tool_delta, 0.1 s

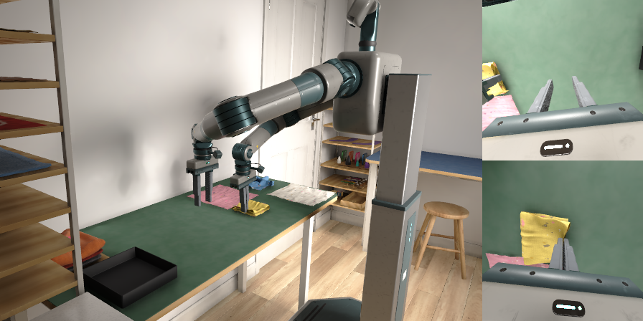R 28 592 1540, 6 99 9, -59 11 -80, 3. L -133 489 1347, 1 100 0, -60 1 -80, 50. Base. Camera 1396, 1 24 97, 100 -2 0

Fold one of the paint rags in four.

R500504501500500500507 L500500500 B500500500
